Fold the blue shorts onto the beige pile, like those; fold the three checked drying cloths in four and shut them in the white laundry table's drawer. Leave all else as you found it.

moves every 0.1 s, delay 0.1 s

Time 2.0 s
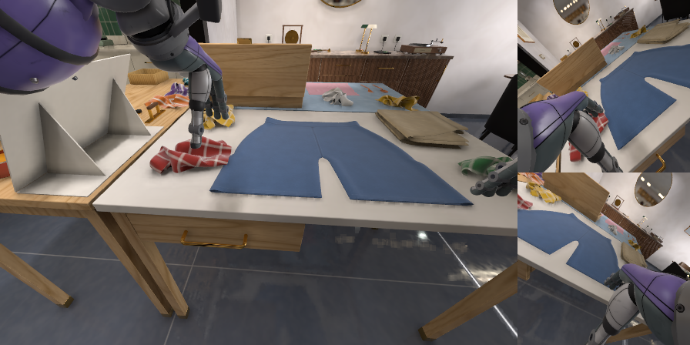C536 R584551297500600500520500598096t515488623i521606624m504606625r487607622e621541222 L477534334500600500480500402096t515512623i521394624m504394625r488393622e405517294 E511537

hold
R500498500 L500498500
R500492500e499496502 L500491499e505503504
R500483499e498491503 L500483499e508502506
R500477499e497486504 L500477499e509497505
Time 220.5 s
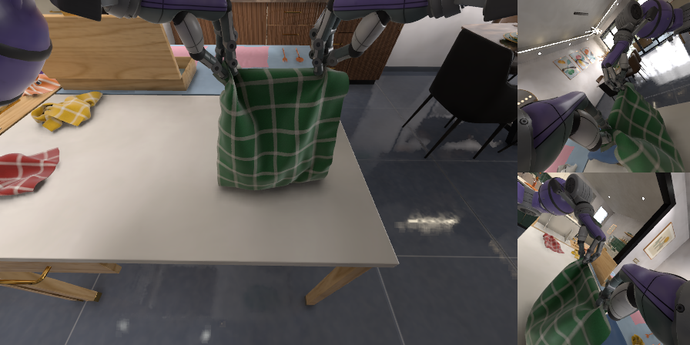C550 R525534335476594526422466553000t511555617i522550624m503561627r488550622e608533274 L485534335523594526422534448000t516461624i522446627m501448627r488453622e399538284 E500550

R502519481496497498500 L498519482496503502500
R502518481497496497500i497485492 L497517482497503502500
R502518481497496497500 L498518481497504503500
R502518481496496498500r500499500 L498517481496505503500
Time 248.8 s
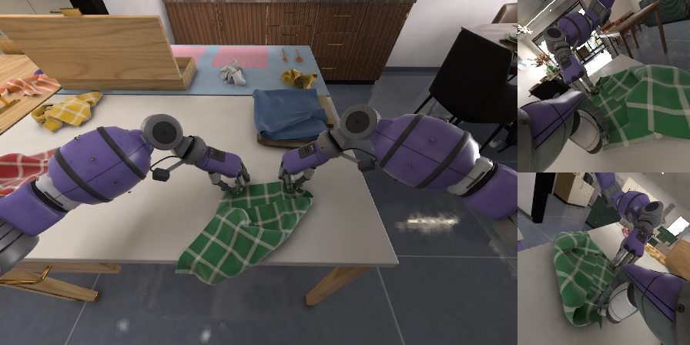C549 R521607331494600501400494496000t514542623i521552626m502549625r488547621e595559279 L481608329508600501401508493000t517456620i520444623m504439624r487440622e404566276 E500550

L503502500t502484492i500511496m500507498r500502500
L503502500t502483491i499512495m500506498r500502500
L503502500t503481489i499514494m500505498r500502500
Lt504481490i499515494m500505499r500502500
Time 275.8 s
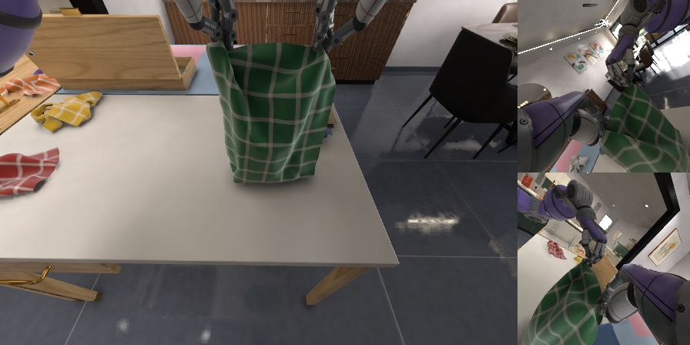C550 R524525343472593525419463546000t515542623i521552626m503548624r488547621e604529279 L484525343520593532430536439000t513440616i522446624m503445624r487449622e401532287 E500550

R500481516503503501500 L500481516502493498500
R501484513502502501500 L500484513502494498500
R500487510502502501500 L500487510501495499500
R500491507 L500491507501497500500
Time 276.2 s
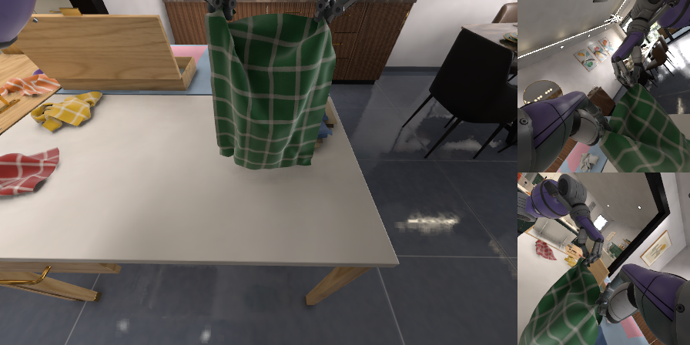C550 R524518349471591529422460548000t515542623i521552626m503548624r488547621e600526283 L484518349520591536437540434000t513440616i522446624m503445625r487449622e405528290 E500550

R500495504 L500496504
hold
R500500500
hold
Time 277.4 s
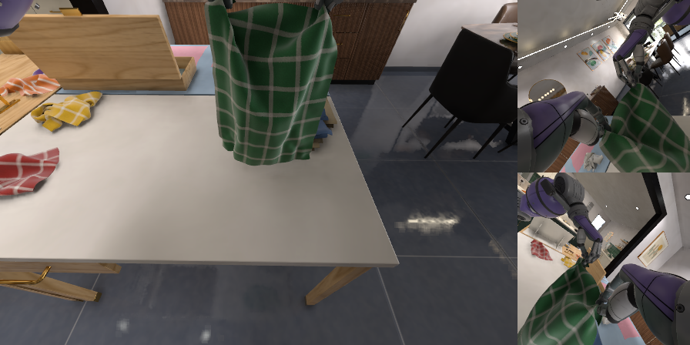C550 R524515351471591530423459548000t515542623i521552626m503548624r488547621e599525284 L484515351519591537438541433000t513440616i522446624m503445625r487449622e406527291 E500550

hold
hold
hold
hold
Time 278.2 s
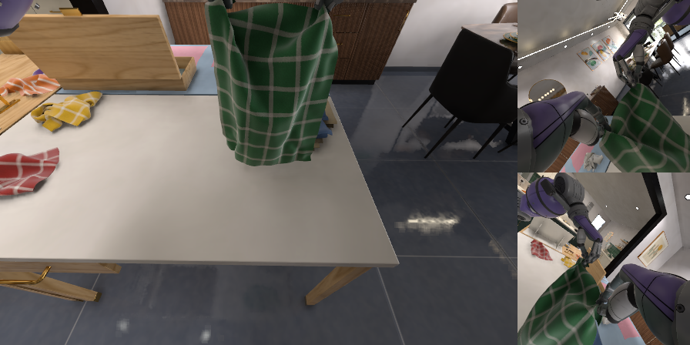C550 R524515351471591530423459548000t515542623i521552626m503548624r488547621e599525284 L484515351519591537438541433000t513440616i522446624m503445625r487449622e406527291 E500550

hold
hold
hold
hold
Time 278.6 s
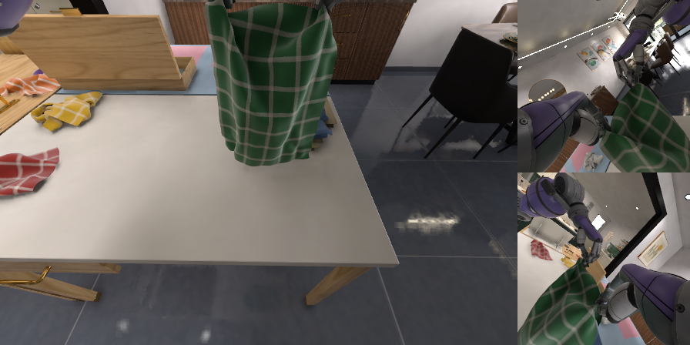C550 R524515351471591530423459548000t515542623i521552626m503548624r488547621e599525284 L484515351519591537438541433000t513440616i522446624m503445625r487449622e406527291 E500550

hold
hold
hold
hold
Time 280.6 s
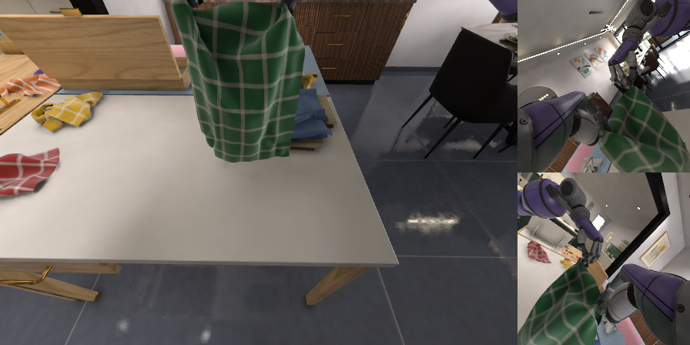C550 R510515355471591530423459548000t515542623i521552626m503548624r488547621e590523291 L469515355525591534429541442000t513440616i522446624m503445625r487449622e400530286 E500550

R487500503 L487500503500504500500
R488499503 L488500503499503500500
R490500502 L490500503499502500500
R493500501 L492500502500502501500
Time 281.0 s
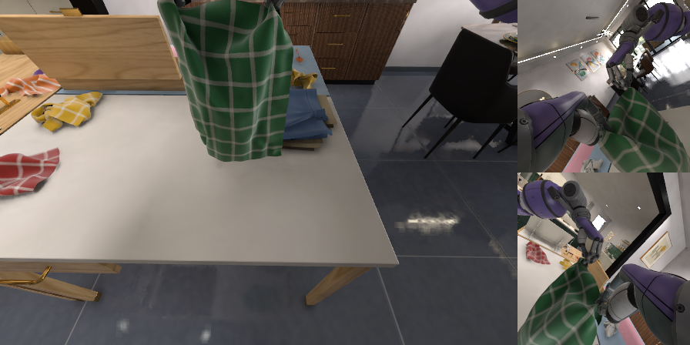C550 R504515356471591530423459548000t515542623i521552626m503548624r488547621e586522294 L463515356527591532426541446000t513440616i522446624m503445625r487449622e399530285 E500550

R495500501 L494500501500502501500
hold
hold
R500500500
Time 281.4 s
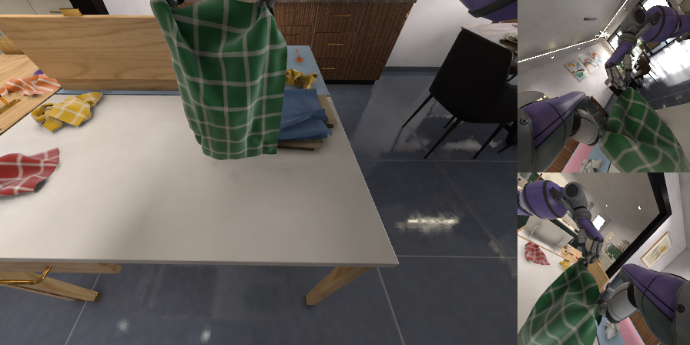C550 R502515356471591530423459548000t515542623i521552626m503548624r488547621e585522294 L461515357527591532425540448000t513440616i522447624m503445625r487449622e399530285 E500550

hold
hold
hold
hold
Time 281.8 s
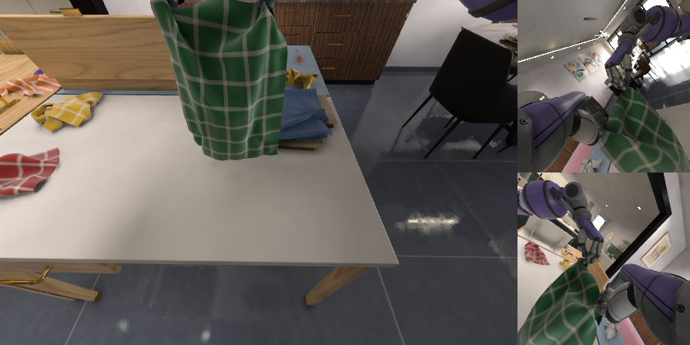C550 R502515356471591530423459548000t515542623i521552626m503548624r488547621e585522294 L461515357527591532425540448000t513440616i522447624m503445625r487449622e399530285 E500550

hold
hold
hold
hold
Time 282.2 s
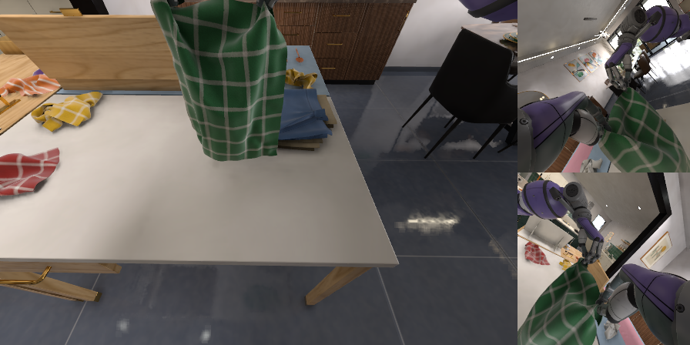C550 R502515356471591530423459548000t515542623i521552626m503548624r488547621e585522294 L461515357527591532425540448000t513440616i522447624m503445625r487449622e399530285 E500550

hold
hold
hold
hold
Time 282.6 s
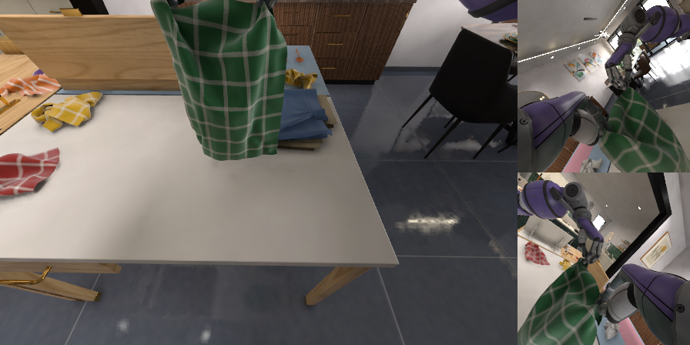C550 R502515356471591530423459548000t515542623i521552626m503548624r488547621e585522294 L461515357527591532425540448000t513440616i522447624m503445625r487449622e399530285 E500550

R502502500 L502503500
R504505499 L504505499
R506508498 L506509498e497501498
R508511497500500499500 L508511497
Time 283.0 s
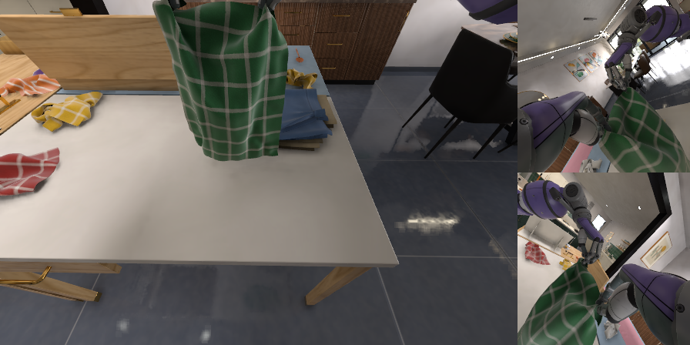C550 R503516356471591531423459548000t515542623i521552626m503548624r488547621e585523294 L462516356527591532425540448000t513440616i522447624m503445625r487449622e399531285 E500550

R511514496499500499500 L511513496500500501500
R513514495499500499500 L513513494499500501500
R514514493499500499500 L514513493499500501500
R514512491499500499500e514504490 L514513491499500501500
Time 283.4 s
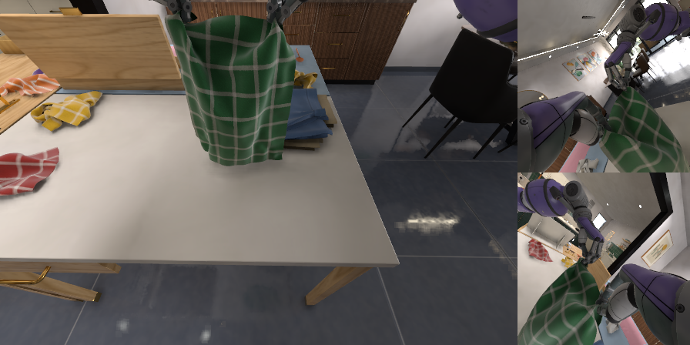C550 R507521355472591530422460549000t515542623i521552626m503548624r488547621e590526292 L466521355526591531425539447000t513440616i522447624m503445625r487449622e398532284 E500550

R514511489499500499500e516503488 L514512489
R513511488499500499500 L514510488499501501500
R513511487498500499500 L513511487498501501500
R513510487 L513510486
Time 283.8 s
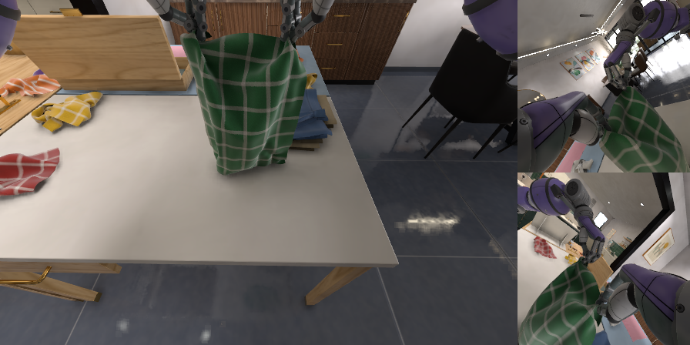C549 R513527350474592529422462549000t515542623i521552626m503548624r488547621e597529286 L473527350524592530424537447000t513440616i522447624m503445625r487449622e398535284 E500550

R512510486498499499500 L512510486498500501500
R511510485 L511510485
R509511485498500498500 L510511485498500501500
R508512485498500498500 L508512485498501501500
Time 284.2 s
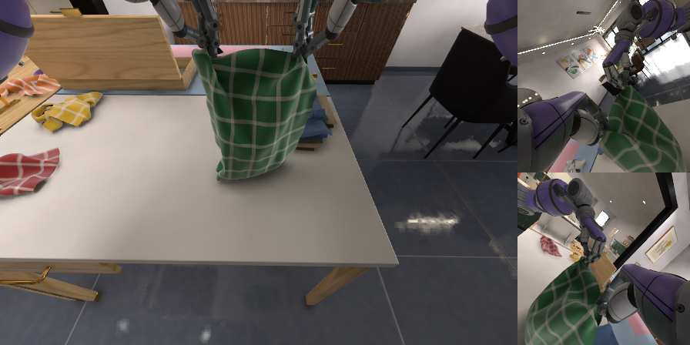C549 R518531345474593527421464549000t515542623i521552626m503548624r488547621e601531282 L477531345524593528423535447000t513440616i522447624m503445625r487449622e398536283 E500550

R506512485498499499500 L506512485498501501500
R506513484498498499500 L506513484498502501500
R505513484497498498500 L506513484497502502500
R505512485497497498500 L505512485497503502500
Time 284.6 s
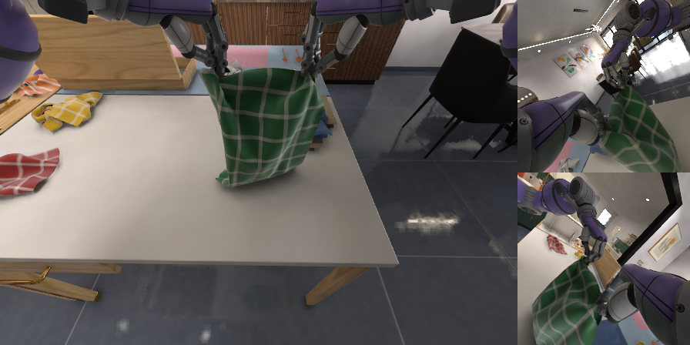C550 R521536337476594524419467549000t515542623i521552626m503548624r488547621e607533276 L480537337522594524422532447000t513440616i522447624m503445625r487449622e396539281 E500550

R504513485497497499500 L504512485497504501500
R504513484497497499500 L504513484497504501500
R504513484497496498500 L504513483497504502500m502509495
R504512484497496498500 L504513484497504502500
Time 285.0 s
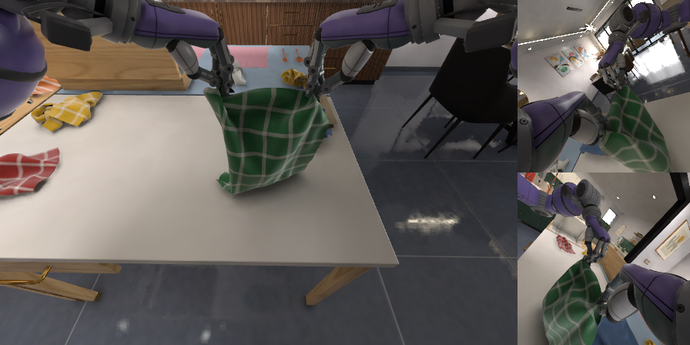C550 R522541331477595520417470547000t515542623i521552626m503548624r488547621e609534273 L482541331522596520419529449000t513440616i522447624m503445625r487449622e395540280 E500550

R503513484497496498500 L504513484497505501500
R503513484497495498500 L503513485497505501500
R502513484497495498500 L503513484497505502500
R502513484497496499500 L502513484496505502500
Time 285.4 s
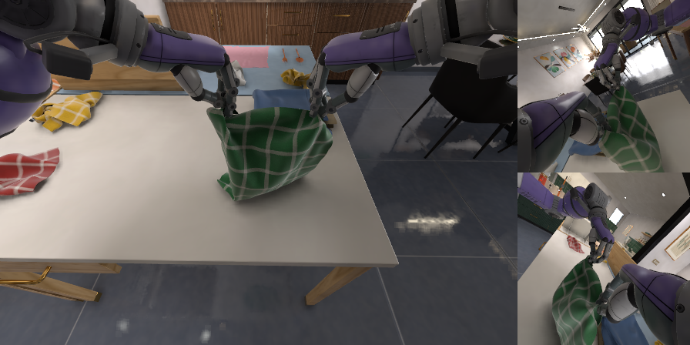C550 R524546325479597515414475543000t515542623i521552626m503548624r488547621e611535270 L483547325521597515415525453000t513440615i522447624m503445624r487449622e394542278 E500550

R501513484497496499500 L502513484497505502500
R501513484497496498500e504499493 L501513484497504502500
R501513484497496498500e504499493 L501514484497504502500
R500513484497496498500e505500493 L501513484497504501500
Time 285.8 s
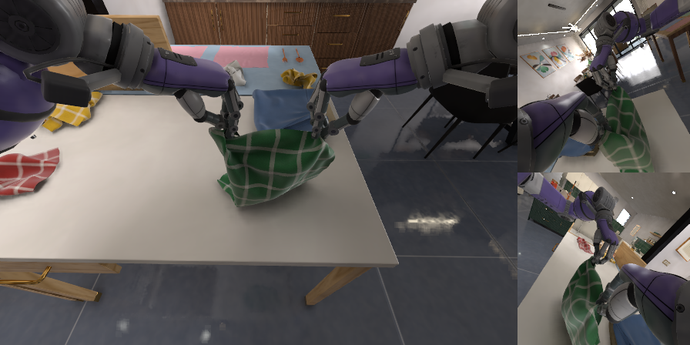C550 R525552318480598509411478539000t515542623i521552626m503548624r488547621e613536266 L484552318519598510412521458000t513440615i522447624m503445624r487449622e393544277 E500550

R500514484497496498500 L501513484498505501500
R500513485498496499500 L500513484498505501500
R500513484498496499500 L500513484498505502500
R500514484497496498500 L501513484497504502500e495502494
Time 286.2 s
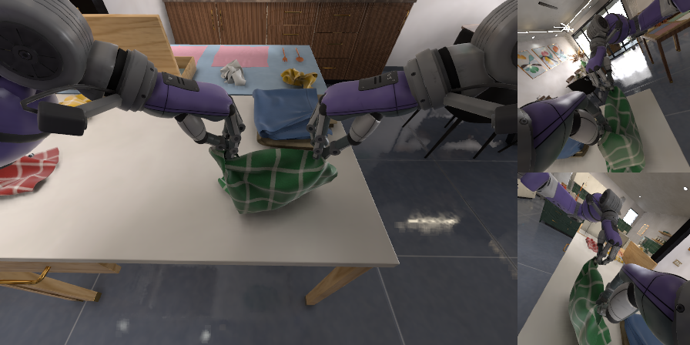C550 R525557311482598505408481534000t515542623i521552626m503548624r488547621e615536263 L484557311517598505409518463000t513439615i522448624m503445624r487449622e392546274 E500550

R500514484497496498500 L501513484497504502500e496500495
R500514484498496498500 L500513484498505501500
R500513484498496499500 L500514484498505501500
R499512484498496499500 L500513484498505502500
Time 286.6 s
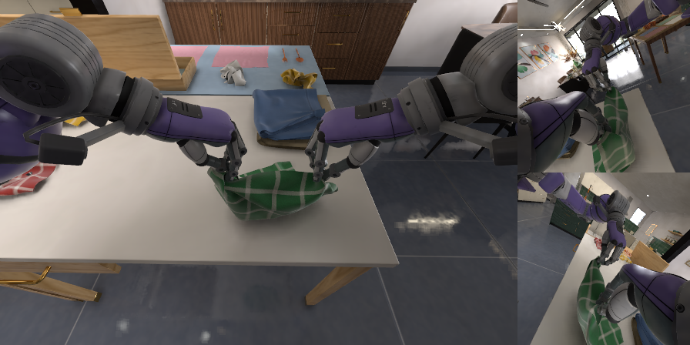C550 R525563304484599501406485530000t515542623i521552626m503548624r488547621e616537260 L484563304515599501406515469000t513439615i522448624m503445624r487449622e390547272 E500550

R499514484498496498500 L501514484498505502500
R500514484498495498500 L501514484498505502500
R500514484498495498500 L500514484498505502500
R500513484498496499500 L500513485498505502500
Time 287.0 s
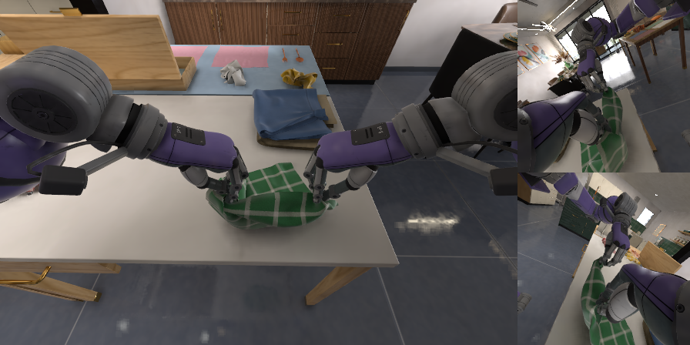C550 R525569297487599497404488524000t515542623i521552626m503548624r488547621e617538258 L485569297513599497404512475000t513439615i522448624m503445624r487449622e389549270 E500550

R500512486498496499500 L500512486498504501500
R500510488498497499500 L500510488498504501500
R500507491499497499500 L500507491499503501500
R500505494499498499500 L501505493499502501500
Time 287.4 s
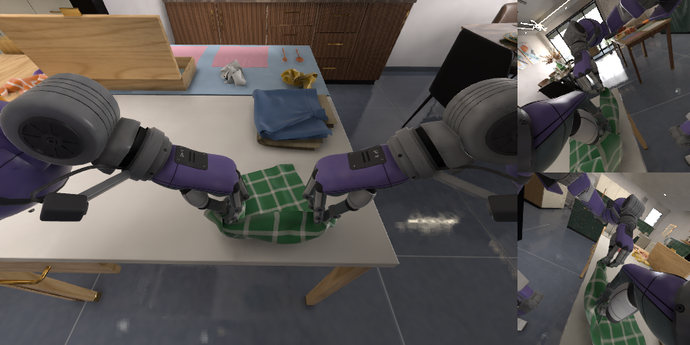C549 R525574291488599494402490519000t515542623i521552626m503548624r488547621e618539256 L484574291510599494402509481000t513439615i522449624m503445624r487449622e389551268 E500550

R500503497
L500501499500501500500
hold
hold
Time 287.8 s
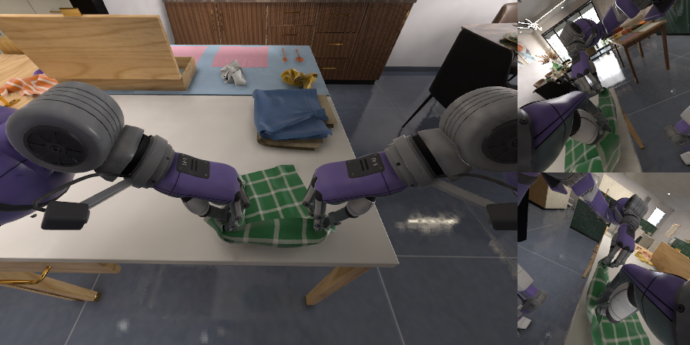C550 R525575289489599493402491517000t515542623i521552626m503548624r488547621e618540256 L485575289510599493402508483000t513439615i522449624m503445624r487449622e389551268 E500550

hold
R500500500
hold
R500498501 L500498502
R500495505501501501500 L500495505501499499500
R500490510501502501500 L500490510502498499500
R500486515502503501500 L500486514503497498500
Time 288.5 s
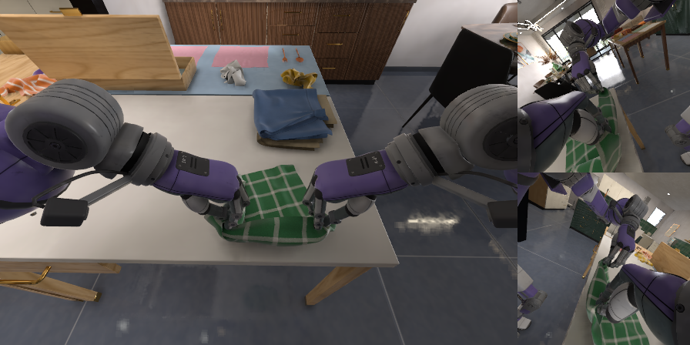C550 R525574290489599493402490518000t515542623i521552626m503548624r488547621e618540256 L485574290510599493402509483000t513439615i522449624m503445624r487449622e389551268 E500550

R500482519502504502500 L500482518503497498500
R500478522503505503500 L499478522504497498500
R501476523503506503500 L499476524504497498500
R500474525503506503500 L499475525504497497500
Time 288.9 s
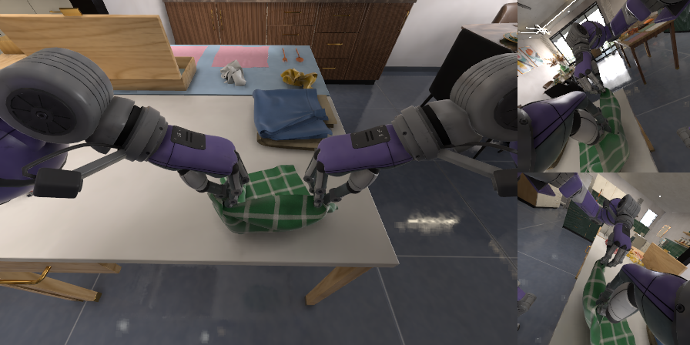C550 R525567298486599497403487523000t515542623i521552626m503548624r488547621e617539259 L485567298513599498403512479000t513439615i522449624m503445624r487449622e390549271 E500550

R500475524503505503500 L499475524504497497500
R500475524504505503500e495492510 L499475524504497497500
R500475524504506502500 L499474524505497497500
R500475524504506502500 L499475524505498498500
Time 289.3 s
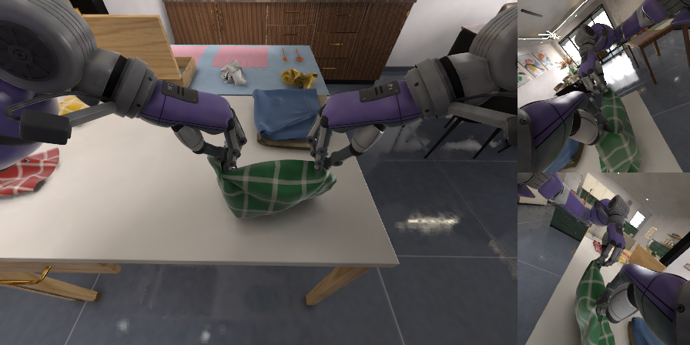C550 R524557308482598503406482529000t515542623i521552626m503548624r488547621e615537263 L484557308517598504405517476000t513439615i522449624m503445624r487449622e392546275 E500550

R499475523504506503500 L499476523505499498500
R499474523505506503500 L499474523505499497500
R499473522506506502500 L498473523505499497500
R499474522506506502500 L498474522505499497500
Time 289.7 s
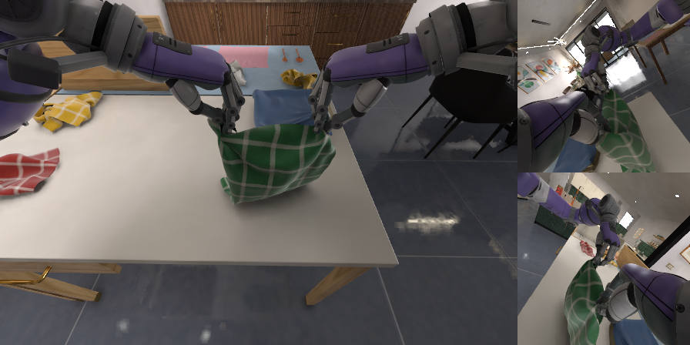C550 R524545319479597511410476537000t515542623i521552626m503548624r488547621e612534269 L484545319521597512406523475000t513439615i522449624m503445624r487449622e396542280 E500550

R498474522506507502500 L497474522505499497500
R497474522505507502500 L497474522505499497500
R497474521505506502500 L497474522505499497500
R497473522506506502500 L496474523505498497500e506487508
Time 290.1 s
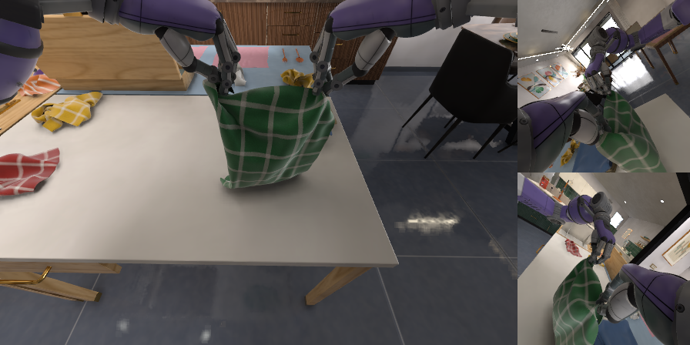C550 R523535328478596519414471542000t515542623i521552626m503548624r488547621e609532273 L483535328524595518407528476000t513439615i522449623m503445624r487449622e398539283 E500550

R496475523506505502500e490487512 L496475523505498497500
R496475524505505501500 L495475524505498498500
R494476525504505501500 L494476525505499498500
R492479525503504501500 L492479525505499499500
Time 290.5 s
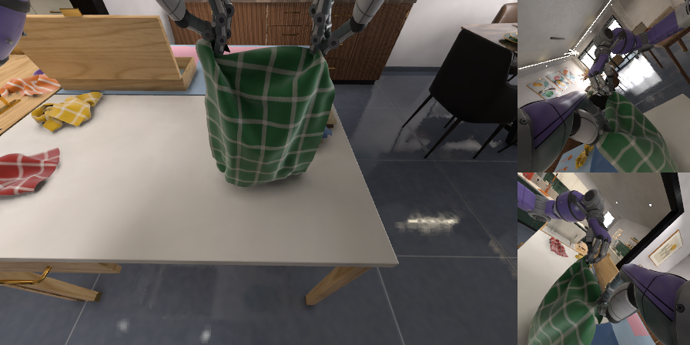C549 R522524338477593528418466546000t515542623i521552626m503548624r488547621e605527279 L481524338528593525409534476000t513439615i522449623m503445624r487449622e401534287 E500550

R491480524503503501500 L491480524505498499500
R491482521503503501500 L491482521504498499500
R492486517503502501500 L492486517503498499500
R494490512 L494490512503499500500
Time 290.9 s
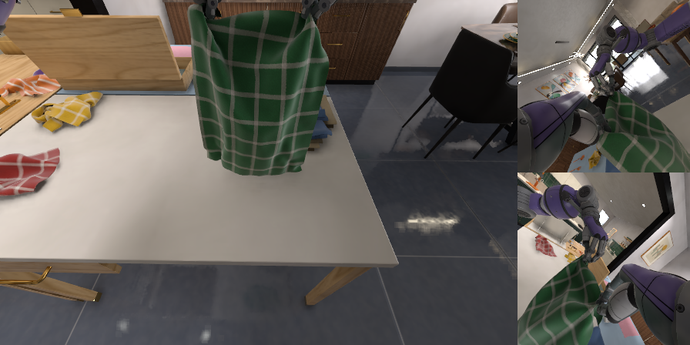C550 R518516348478592532421463549000t515542623i522552626m503548624r488547621e598523285 L478516348529591530410536476000t513439615i522449623m503445624r487449622e405530290 E500550

R497494508501501500500 L496494508
hold
R500499501
hold
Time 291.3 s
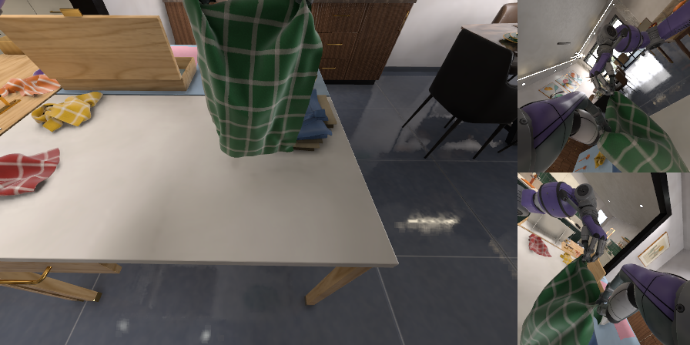C550 R517513351478591534422462549000t515542623i522552626m503548624r488547621e594521288 L476513352529590533410537476000t513439615i522449623m503445624r487449622e406528291 E500550

hold
hold
B500503500
B501507500
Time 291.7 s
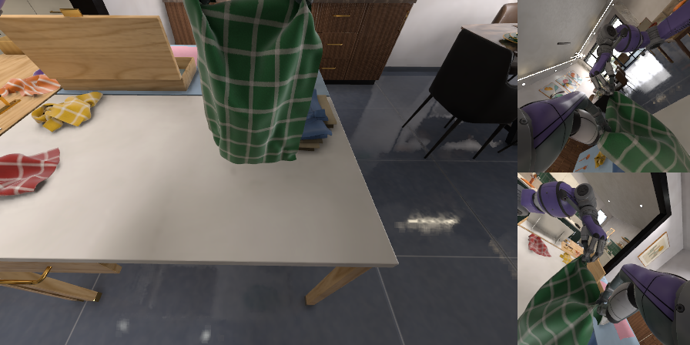C550 R517513351478591534422462549000t515542623i522552626m503548624r488547621e594521288 L476513351528590533410537476000t513439615i522449623m503445624r487449622e406528291 E500550

B502513500
B503518500
B504523500
B505527500
